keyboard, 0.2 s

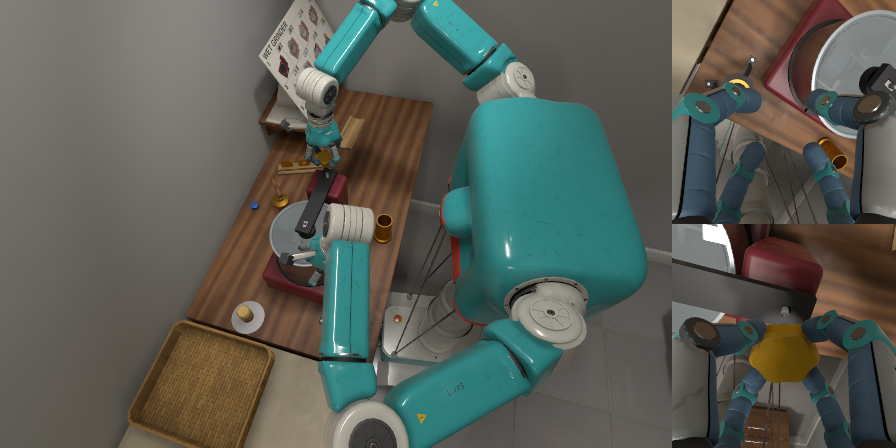R -67 710 638, -1 100 0, 77 1 64, 36, tips 0 -24 122, 25 0 122, 0 26 122, -25 0 122. L -66 685 318, -28 95 14, -84 -31 44, 46, tips 0 30 123, 30 0 123, 0 -30 123, -30 0 123. Base. Camera 1885, -5 85 52, 100 5 0

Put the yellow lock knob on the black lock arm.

R> f19 w1 x15 L> x1
